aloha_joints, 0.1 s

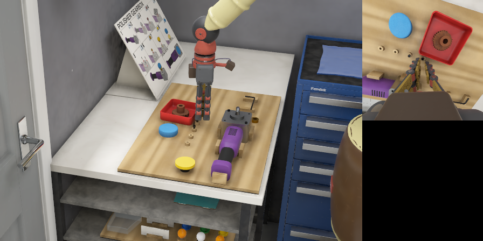R joints 12 23 30 85 0 42 -26, 618 -129 55, 0 0 -100, 23 -97 0, 12. Torso joints 258. Base. Camera 385 1549 943, 15 -87 -48, -98 -19 2
[0.218, 0.403, 0.523, 1.486, 0.001, 0.729, -0.447, 0.09, 0.258, 0.000, 0.000, 0.000]

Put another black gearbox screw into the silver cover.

[0.218, 0.408, 0.522, 1.481, 0.001, 0.730, -0.446, 0.09, 0.258, 0.000, 0.000, 0.000]
